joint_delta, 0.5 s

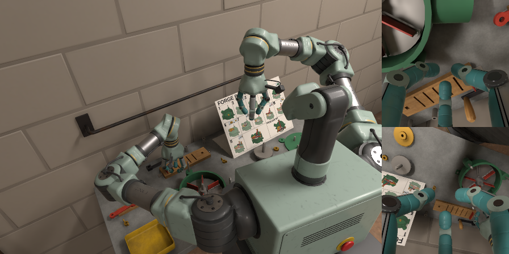R joints 116 23 -75 106 -109 134 131, 376 -66 390, 0 0 -100, 0 100 0, 31, tips 0 -24 147, 20 12 147, -20 12 147. L joints 75 42 -73 105 -145 122 119, 502 217 112, 6 2 -100, -18 98 1, 19, tips 0 17 147, 15 -9 147, -15 -9 146. Torso joints 274. Base. Camera -255 320 876, 78 -20 -59, -32 -94 -10

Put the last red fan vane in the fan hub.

R500500501501500500501501t500500500i501500500m499500500 L494428495220507394369499t500500500i500500500m500500500 B500500500
